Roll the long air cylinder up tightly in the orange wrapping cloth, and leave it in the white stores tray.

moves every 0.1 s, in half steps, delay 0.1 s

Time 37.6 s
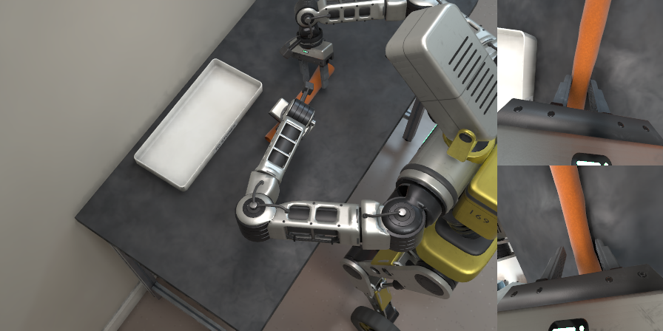C564 R528862490508593463422529556055e593808509 L506862460490591539577533445031e488805370

R497500502539500553500 L496502501463500453500
R496502501542500558491 L497504502459500446500
R497502500537500555500 L500504503460500445500
R497502500530498545500 L498506501464502450500
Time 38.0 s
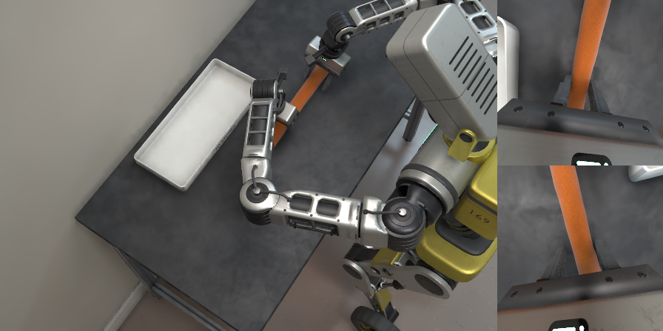C564 R527862491463593495422472557046e615808518 L504862460530595510580481443031e491806383

R497504500525498534500 L498506501468502456500
R497504500514500519500 L500504500479500471500
R498500501505500506500 L502504499488500484515
R500500500501500502500 L502504499
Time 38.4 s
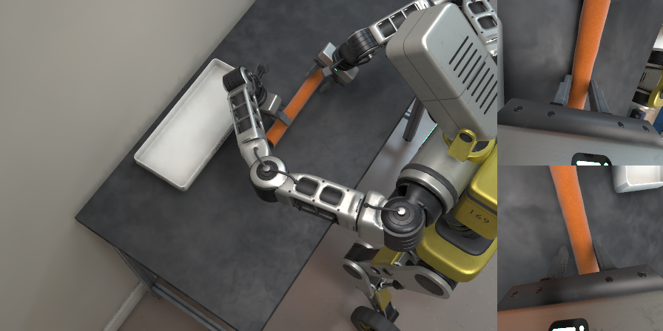C564 R526863491448585505428453552046e620810519 L504862461552585495572454448034e496808394

hold
hold
R502498503499500498506 L500500503502500506506
R512488513495500494500 L503498508515500524500
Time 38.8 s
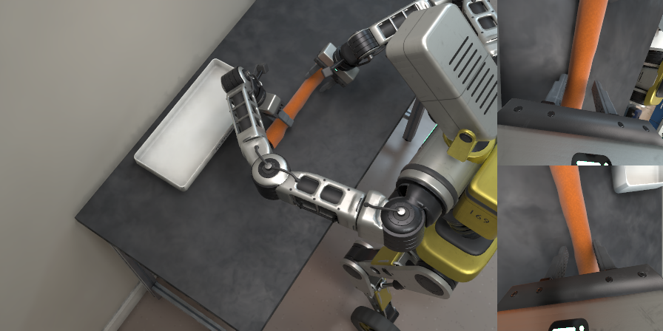C564 R527863491448585505428453552052e620810519 L504863461551586495572454448053e496808395

R523480525492500489504 L508496514529500541505
R532474531488500484500 L512494521534500550500
R539472536485498483500 L516494528533500555500
R552468541484498485500 L524496537522500558500
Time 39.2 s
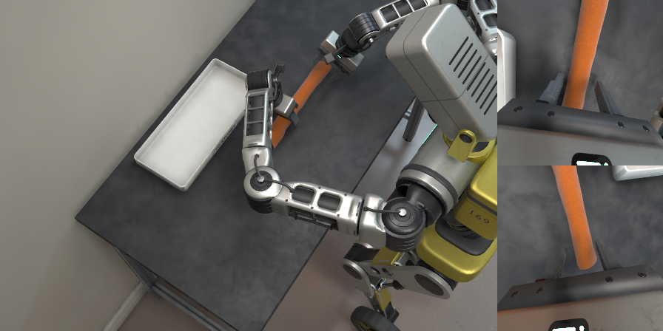C564 R533857498458591498424466555056e626805520 L507862465516597517581496442058e491803385

R566466546481500484500 L532500544511496556496
R572466549481498484500 L533502545504494554500
R571468547482498486500 L528502542502494548493
R561472540483498487500 L518504529502496533500
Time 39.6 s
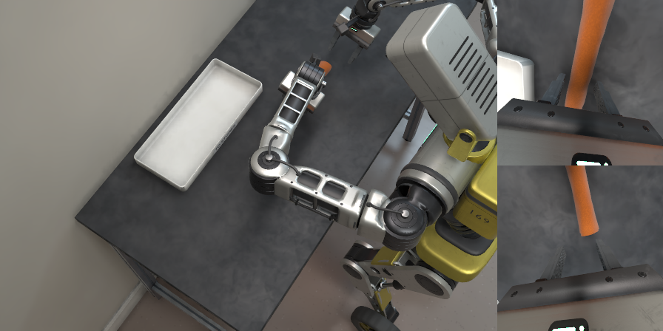C564 R549849508468593484420483558056e638801520 L514862475476595522577532445046e497797398

R551476532485498489500 L508510511501498514500
R530484521490500493500 L501510502
R510496507 L499504498498500501500
L500500500
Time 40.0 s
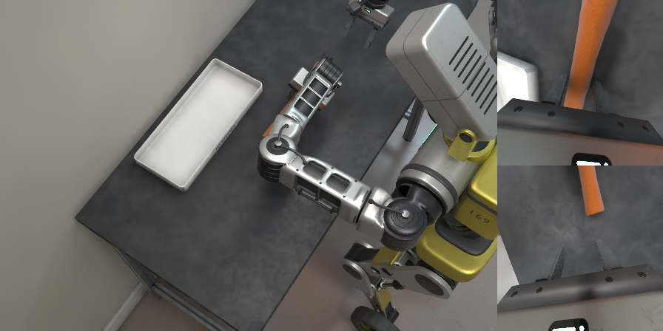C564 R556846513473593477419491558056e642800520 L514863476469593522575538446046e499798401

hold
R500500500 L500500500500500500460
L500500500502500499460
L502502499500500500490
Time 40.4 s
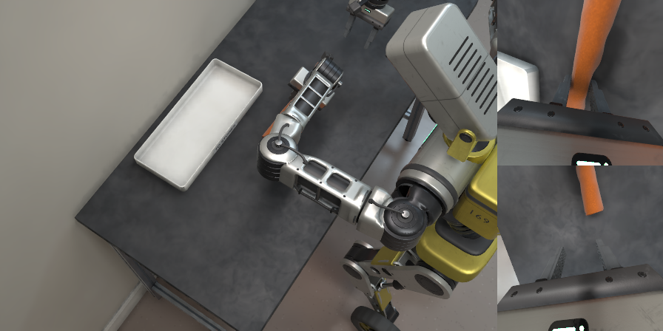C564 R556846513473594477419491558056e642800520 L514863477469593522575538446032e499798402

L500504500499500498490
L500502500499500498490
L497488500
L492466499
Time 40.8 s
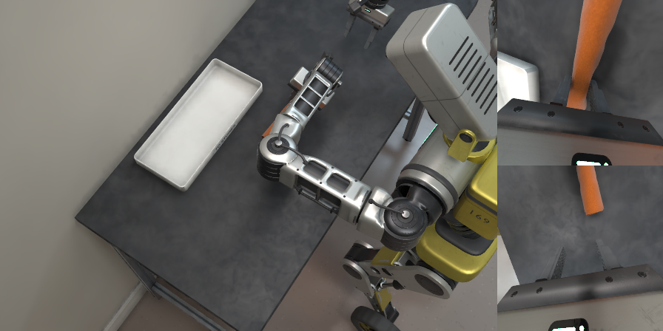C564 R556846513473594477419491559056e642800520 L514863476470593522575537446032e499798402

L478454496
L460448492501500502500
L443450492
L431456490
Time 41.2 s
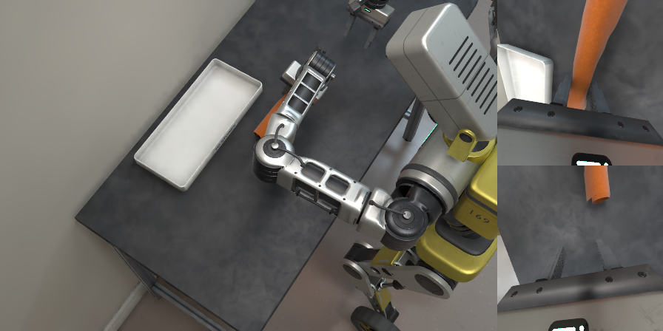C564 R556846513473594477419491559056e642800520 L506852475469593522575537446031e496792397

L426464490501500502500
L420472489
L415482488501498502500
L412492487
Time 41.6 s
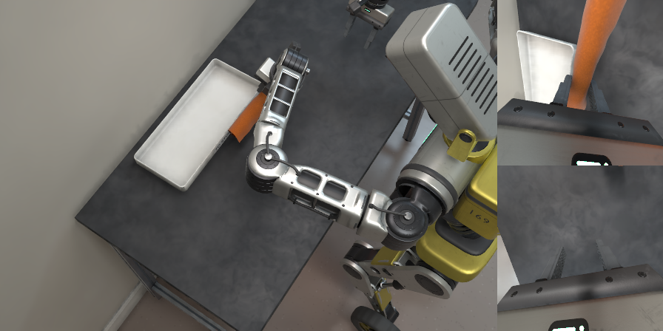C564 R556846513473594477419491559056e642800520 L491846473469592522575538446031e494790391

L411498486501500502500
L411498486502500503500
L409496487
L412496487
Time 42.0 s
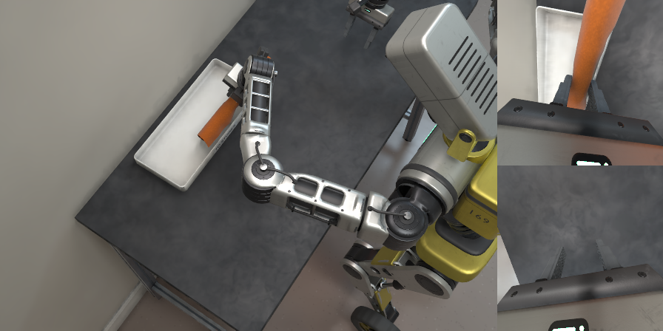C564 R556846513473594477419491559056e642800520 L468846470468592523575539447031e491791385

L413500486501498502500
L419504487
L423504489
L429506490501500502500
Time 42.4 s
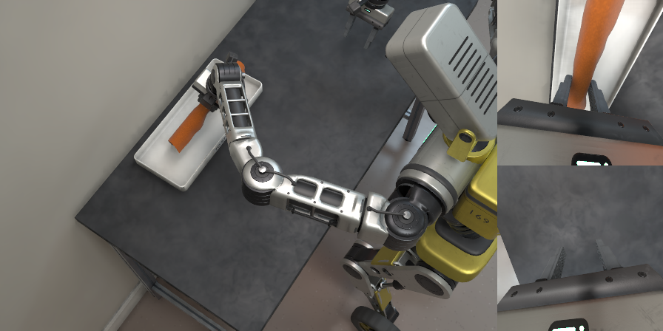C564 R556846513473594477419491559056e642800520 L449847467467592523575540448031e492794386

L450506492
L480500497
hold
hold
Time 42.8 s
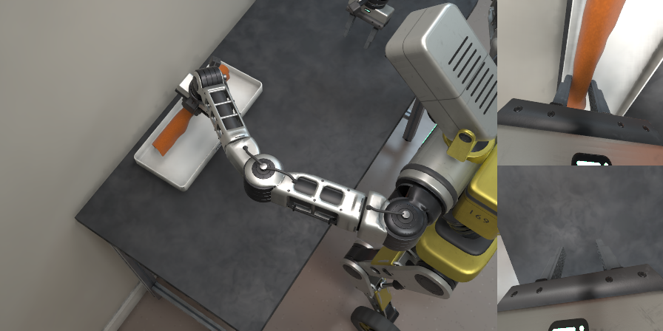C564 R556846513473594477419491559056e642800520 L443848466467591523575540448031e492795388

hold
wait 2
L496524498
L493548497500498500500
L500550493
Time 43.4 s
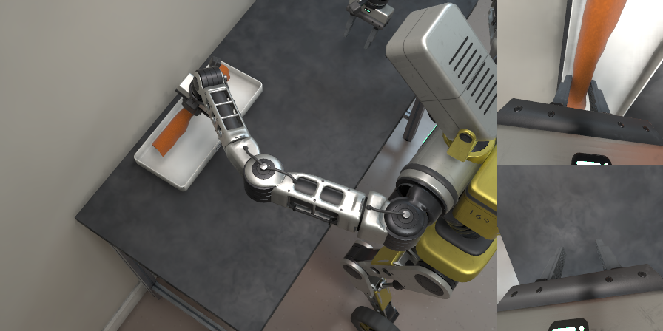C564 R556846513473594477419491559056e642800520 L443850466467591523575541448031e492796388

L512534489
L519528486
L521524488
L518518487
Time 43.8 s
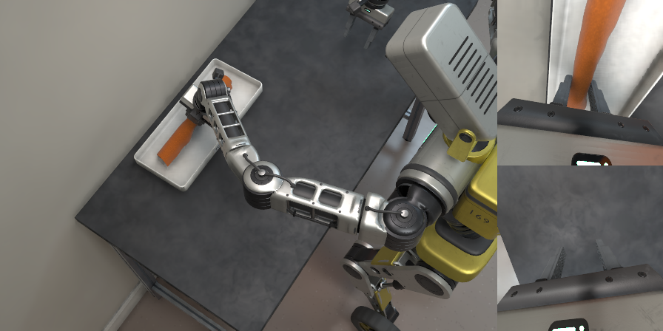C564 R556846513473594477419491558056e642800520 L445860463466591523576541448031e491800384

L516510488
L511504492
hold
hold
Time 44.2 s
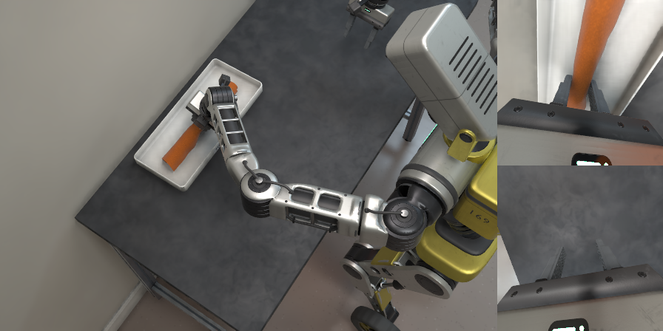C564 R556846513473594477419491558056e642800520 L448862461466591523575541449031e490800382

hold
L500504500500500500515
L500504500500500500514
hold
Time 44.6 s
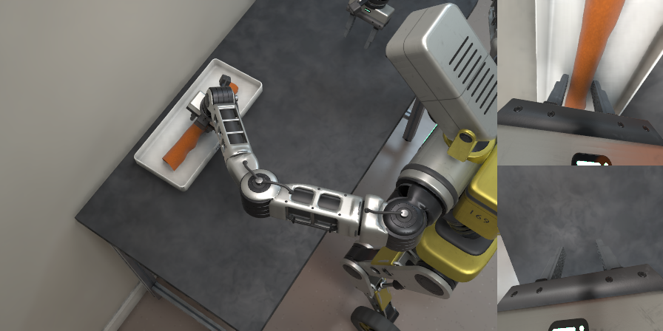C564 R556846513473594477419491559056e642800520 L448862461466591523575541448046e490800382

hold
L505486496500500500505
L511466492
L519448486500500500506
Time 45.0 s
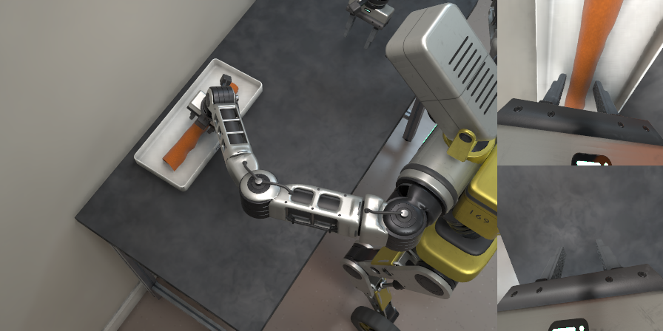C564 R556846513473594477419491559056e642800520 L448860461466591523575541448050e490800381

L526438481
L531434471502500496500
L536434457503502493500
L539438442504504492504
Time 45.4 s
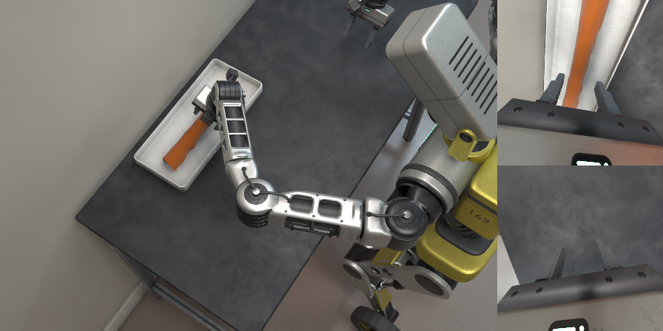C564 R556846513473594477419491558056e642800520 L456845454468592524576540448056e487792370

L545446433507506490500
L536462444506504491500
L517482473
hold
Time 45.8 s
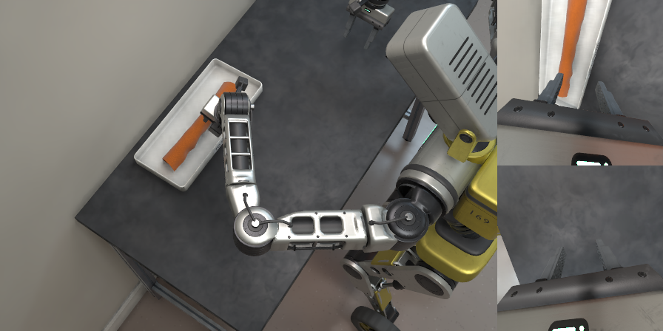C564 R556846513473594477419491558056e642800520 L463836443473592529576538448060e487789356

hold
hold
hold
hold
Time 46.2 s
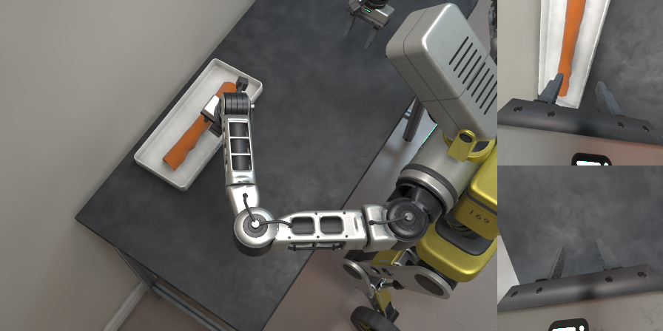C564 R556846513473594477419491559056e642800520 L463836443474592528576538448060e487789356

hold
hold
hold
hold
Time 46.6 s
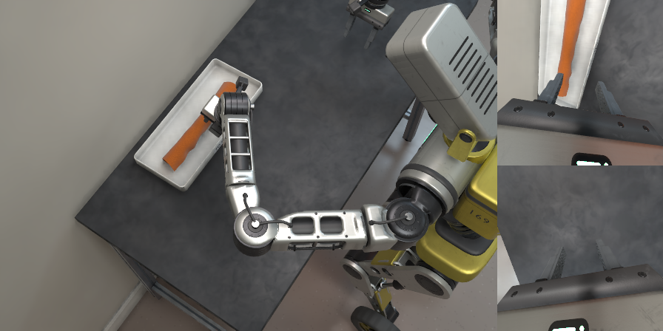C564 R556846513473594477419491559056e642800520 L463836443474592528576538448060e487789356

hold
hold
hold
hold
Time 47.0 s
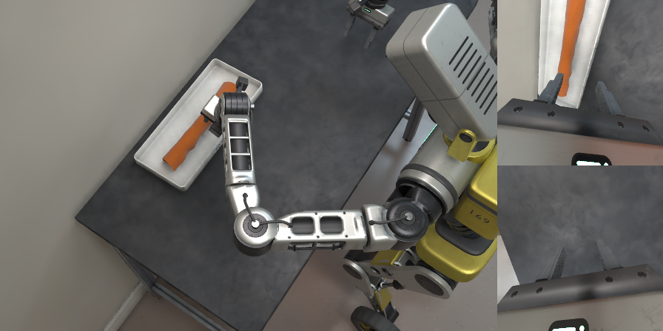C564 R556846513473594477419491559056e642800520 L463836443474592528576538448060e487789356

done
